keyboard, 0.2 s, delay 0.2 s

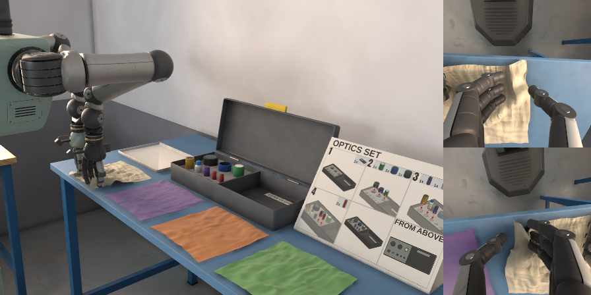R -437 619 1534, -1 100 0, -63 0 78, 36, tips 0 -26 145, 23 25 147, 0 28 147, -23 26 147. L -528 618 1667, 0 100 -1, -63 1 78, 40, tips 0 29 145, 23 -29 147, 0 -29 147, -23 -27 147. Base. Camera 647, 1 30 95, 100 -2 0

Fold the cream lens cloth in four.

R> d1 s1 z15 L> a2 w2 z9
